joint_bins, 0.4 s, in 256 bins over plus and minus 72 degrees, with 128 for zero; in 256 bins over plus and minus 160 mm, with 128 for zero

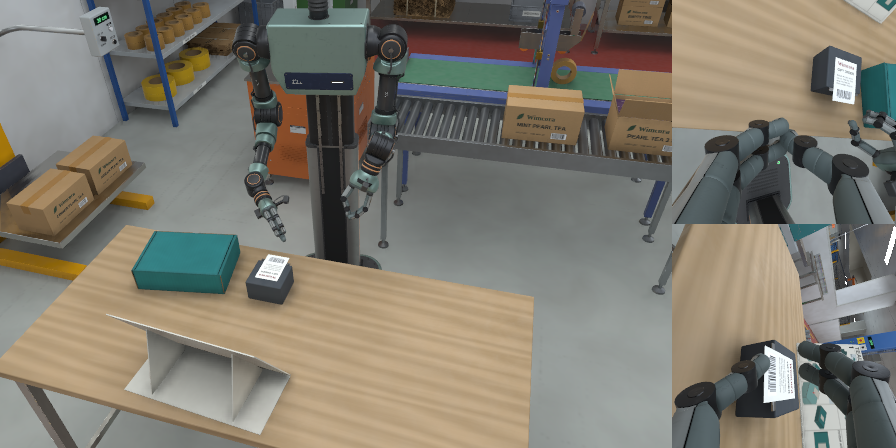R joints -21 -2 93 87 -32 -84, 459 -100 126, 80 53 -28, 37 -6 93, 26, tips 0 -22 145, 12 21 146, -12 21 147. L joints 0 -5 119 18 -99 92, 467 135 233, 32 -37 -87, -11 -93 36, 0, tips 0 5 144, 12 -4 146, -12 -4 146. Torso joints 881. Base. Camera 1857 298 1297, -78 -12 -62, -12 99 -4

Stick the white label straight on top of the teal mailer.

134 129 111 148 127 107 52 128 128 128 128 128 128 128 128 128 128 128 128 128 128 128 0 128 128 128 128 128 128 128 128 128 128 128 128 128
